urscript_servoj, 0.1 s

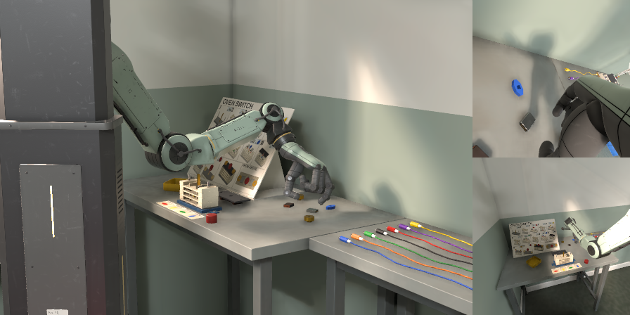R joints 49 30 77 -40 -95 48, 378 -540 38, -25 5 -97, -32 -95 3, 32, tips 21 22 130, 20 95 140, 8 53 89, -13 49 80. Torso joints 622. Base. Camera -1643 -489 545, 98 7 -19, 7 -100 0
servoj([0.8487, 0.5162, 1.3374, -0.7034, -1.6515, 0.8306])
rq_move(184)
set_thumb([0.021, 0.022, 0.130])
set_index([0.020, 0.095, 0.140])
set_middle([0.008, 0.053, 0.089])
set_ring([-0.013, 0.049, 0.080])
set_torso([0.622])
set_base([0.000, 0.000, 0.0000])

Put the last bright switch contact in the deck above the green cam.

servoj([0.8332, 0.6112, 1.1601, -0.7471, -1.7131, 0.9826])
rq_move(204)
set_thumb([0.022, 0.028, 0.129])
set_index([0.023, 0.086, 0.131])
set_ring([-0.013, 0.048, 0.079])
set_base([0.000, 0.000, 0.0002])
